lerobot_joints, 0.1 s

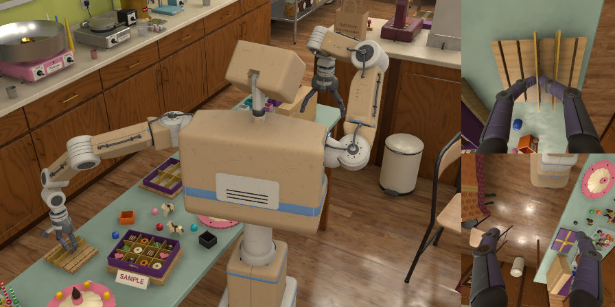R joints 138 7 -113 81 -84 49 67, 385 -139 442, 0 0 -100, 0 100 0, 126, tips 0 -74 146, 0 74 147. L joints 95 126 -145 63 -44 20 -68, -140 674 37, -2 -5 -100, 24 97 -6, 1, tips 0 8 146, 0 -9 147. Torso joints 646. Base. Camera -1256 -324 1298, 80 26 -54, 30 -95 -3
{"right_j1.pos": 137.7, "right_j2.pos": 6.9, "right_j3.pos": -113.1, "right_j4.pos": 81.3, "right_j5.pos": -83.8, "right_j6.pos": 48.8, "right_j7.pos": 67.1, "right_grip.pos": 100, "right_thumb_x.pos": 0.0, "right_thumb_y.pos": -74.4, "right_thumb_z.pos": 146.1, "right_index_x.pos": 0.0, "right_index_y.pos": 73.6, "right_index_z.pos": 146.7, "left_j1.pos": 94.6, "left_j2.pos": 125.9, "left_j3.pos": -145.2, "left_j4.pos": 62.9, "left_j5.pos": -43.9, "left_j6.pos": 19.5, "left_j7.pos": -68.3, "left_grip.pos": 1, "left_thumb_x.pos": 0.0, "left_thumb_y.pos": 8.1, "left_thumb_z.pos": 146.4, "left_index_x.pos": 0.0, "left_index_y.pos": -9.4, "left_index_z.pos": 146.6, "t1.pos": 645.8, "forward.pos": 0.0, "left.pos": 0.0, "turn_left.pos": 0.0}

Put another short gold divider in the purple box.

{"right_j1.pos": 137.7, "right_j2.pos": 7.0, "right_j3.pos": -113.1, "right_j4.pos": 81.4, "right_j5.pos": -83.8, "right_j6.pos": 48.7, "right_j7.pos": 67.2, "right_grip.pos": 100, "right_thumb_x.pos": 0.0, "right_thumb_y.pos": -74.4, "right_thumb_z.pos": 146.1, "right_index_x.pos": 0.0, "right_index_y.pos": 73.6, "right_index_z.pos": 146.8, "left_j1.pos": 90.5, "left_j2.pos": 127.2, "left_j3.pos": -140.1, "left_j4.pos": 66.2, "left_j5.pos": -45.7, "left_j6.pos": 18.9, "left_j7.pos": -68.2, "left_grip.pos": 0, "left_thumb_x.pos": 0.0, "left_thumb_y.pos": 5.8, "left_thumb_z.pos": 146.2, "left_index_x.pos": 0.0, "left_index_y.pos": -4.9, "left_index_z.pos": 146.4, "t1.pos": 646.0, "forward.pos": -0.1, "left.pos": 0.1, "turn_left.pos": 0.0}
